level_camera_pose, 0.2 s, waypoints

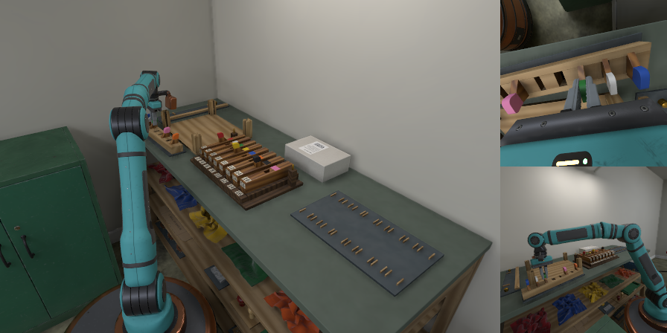R -508 672 1583, -7 100 -4, -62 -1 78, 10. Base. Camera 1610, 0 51 86, 100 1 0
R373668646493600496438499578010 B500500500

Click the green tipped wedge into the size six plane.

R372667645499600501438498578000
